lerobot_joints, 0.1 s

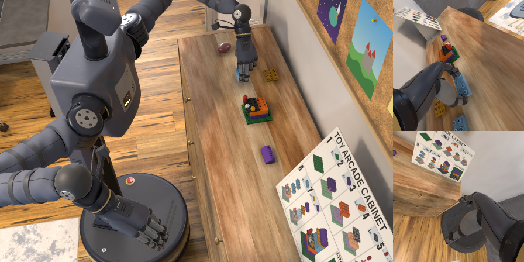R joints 60 119 -33 109 114 -75 2, 337 -509 277, 0 0 -100, 100 0 0, 96, tips 15 -12 123, 21 106 124, 4 106 125, -13 107 122, -28 104 102. L joints 103 79 -109 107 119 -58 -52, 455 319 41, 0 0 -100, -35 94 0, 58, tips 15 -11 124, 24 -84 125, 7 -84 125, -10 -40 61, -21 -40 55. Torso joints 707. Base. Camera 606 -930 1187, -17 62 -77, 97 22 -4
{"right_j1.pos": 59.7, "right_j2.pos": 119.2, "right_j3.pos": -33.0, "right_j4.pos": 109.4, "right_j5.pos": 113.5, "right_j6.pos": -75.1, "right_j7.pos": 2.3, "right_grip.pos": 100, "right_thumb_x.pos": 14.9, "right_thumb_y.pos": -12.0, "right_thumb_z.pos": 123.1, "right_index_x.pos": 21.1, "right_index_y.pos": 105.6, "right_index_z.pos": 124.2, "right_middle_x.pos": 3.9, "right_middle_y.pos": 106.3, "right_middle_z.pos": 125.3, "right_ring_x.pos": -12.6, "right_ring_y.pos": 106.7, "right_ring_z.pos": 121.6, "right_little_x.pos": -28.2, "right_little_y.pos": 104.4, "right_little_z.pos": 102.2, "left_j1.pos": 103.1, "left_j2.pos": 79.2, "left_j3.pos": -108.5, "left_j4.pos": 107.0, "left_j5.pos": 119.1, "left_j6.pos": -58.1, "left_j7.pos": -51.9, "left_grip.pos": 61, "left_thumb_x.pos": 15.5, "left_thumb_y.pos": -10.7, "left_thumb_z.pos": 124.3, "left_index_x.pos": 23.8, "left_index_y.pos": -84.1, "left_index_z.pos": 125.2, "left_middle_x.pos": 6.7, "left_middle_y.pos": -84.2, "left_middle_z.pos": 124.8, "left_ring_x.pos": -9.5, "left_ring_y.pos": -40.0, "left_ring_z.pos": 60.9, "left_little_x.pos": -20.8, "left_little_y.pos": -40.4, "left_little_z.pos": 54.8, "t1.pos": 706.8, "forward.pos": 0.0, "left.pos": 0.0, "turn_left.pos": 0.0}

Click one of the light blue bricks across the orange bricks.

{"right_j1.pos": 59.6, "right_j2.pos": 119.0, "right_j3.pos": -33.0, "right_j4.pos": 109.3, "right_j5.pos": 113.5, "right_j6.pos": -75.0, "right_j7.pos": 2.3, "right_grip.pos": 100, "right_thumb_x.pos": 14.9, "right_thumb_y.pos": -12.0, "right_thumb_z.pos": 123.1, "right_index_x.pos": 21.1, "right_index_y.pos": 105.6, "right_index_z.pos": 124.2, "right_middle_x.pos": 3.9, "right_middle_y.pos": 106.3, "right_middle_z.pos": 125.3, "right_ring_x.pos": -12.6, "right_ring_y.pos": 106.7, "right_ring_z.pos": 121.6, "right_little_x.pos": -28.2, "right_little_y.pos": 104.3, "right_little_z.pos": 102.2, "left_j1.pos": 105.2, "left_j2.pos": 74.6, "left_j3.pos": -105.8, "left_j4.pos": 106.1, "left_j5.pos": 119.3, "left_j6.pos": -60.1, "left_j7.pos": -46.1, "left_grip.pos": 45, "left_thumb_x.pos": 16.4, "left_thumb_y.pos": -28.3, "left_thumb_z.pos": 122.3, "left_index_x.pos": 23.3, "left_index_y.pos": -74.5, "left_index_z.pos": 124.4, "left_middle_x.pos": 6.4, "left_middle_y.pos": -74.3, "left_middle_z.pos": 123.1, "left_ring_x.pos": -9.5, "left_ring_y.pos": -40.0, "left_ring_z.pos": 57.9, "left_little_x.pos": -21.1, "left_little_y.pos": -40.9, "left_little_z.pos": 53.7, "t1.pos": 706.9, "forward.pos": 0.0, "left.pos": 0.0, "turn_left.pos": 0.0}
